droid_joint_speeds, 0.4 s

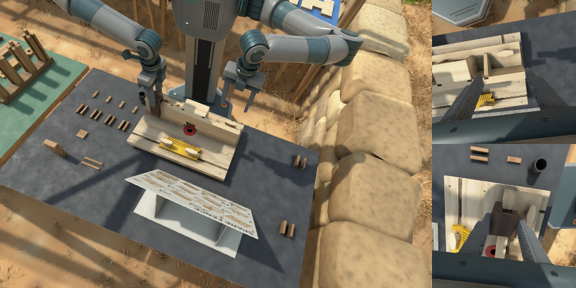R joints 112 28 -109 113 -76 75 0, 535 -96 973, 0 -1 -100, -98 18 -1, 48. L joints 108 44 -91 111 -74 96 -123, 545 219 1060, -1 0 -100, 19 98 0, 80. Torso joints 660. Base. Camera 1116 159 1748, -49 3 -87, -18 98 13

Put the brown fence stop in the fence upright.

[-0.03, 0.00, -0.02, 0.01, -0.04, -0.03, 0.01, 0.70, 0.00, 0.00, 0.00, 0.00, 0.00, 0.00, 0.00, 0.38, 0.000, 0.000, 0.000, 0.000]
